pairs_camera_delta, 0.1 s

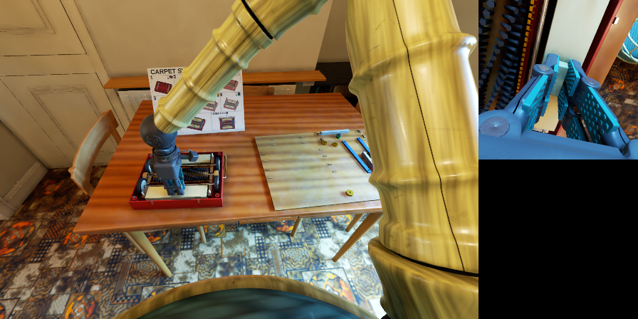R -207 94 656, -4 71 70, 5 70 -71, 11. Base. Head -8 44. Camera 1372, 0 -71 -70

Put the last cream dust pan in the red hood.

position x=+0 y=+4 z=+4 grip=-11 | base forward=+0 left=+0 turn_left=+0.0
